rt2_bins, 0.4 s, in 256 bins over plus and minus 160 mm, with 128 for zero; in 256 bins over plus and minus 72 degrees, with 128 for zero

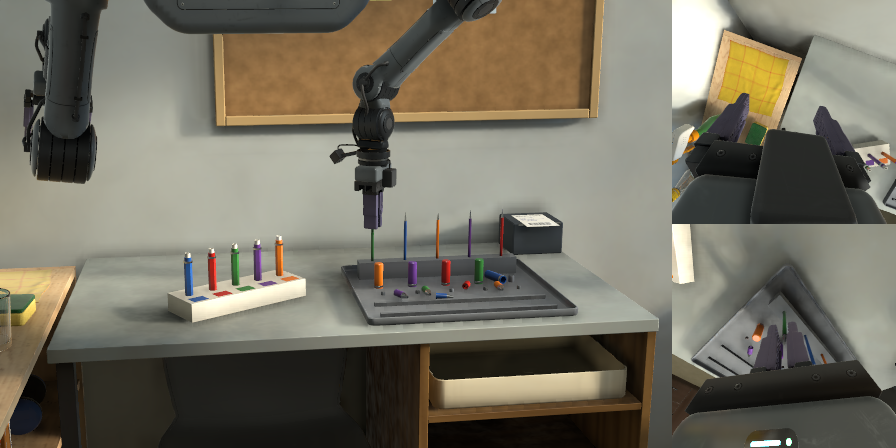R 469 -260 125, 0 0 -100, 87 -50 0, 14. L 466 368 326, 40 19 -90, 17 -98 -13, 94. Base. Camera -1459 81 579, 96 -13 -23, -14 -99 0

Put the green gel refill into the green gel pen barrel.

0 128 128 128 128 128 128 255 128 128 128 128 128 128 0 128 128 128
